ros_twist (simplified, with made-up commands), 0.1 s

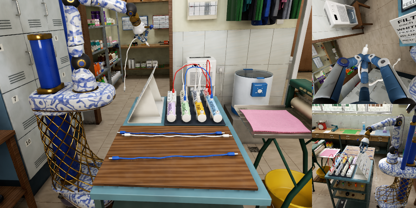R 408 278 1214, 19 64 -75, -67 -47 -58, 0, tips 0 -8 148, 5 3 146, -8 7 148. Base. Camera 633 -1225 1345, -10 92 -37, 99 9 -4

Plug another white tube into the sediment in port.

twist: {linear: {x: 0.000, y: 0.000, z: 0.000}, angular: {x: 0.00, y: 0.00, z: 0.00}}
gripper: {position: 0.000}
thumb: {thumb_x: 0.000, thumb_y: 0.000, thumb_z: 0.000}
index: {index_x: 0.000, index_y: 0.000, index_z: 0.000}
middle: {middle_x: 0.000, middle_y: 0.000, middle_z: 0.000}
cmd_vel: {linear: {x: -0.020, y: 0.205}, angular: {z: 0.00}}
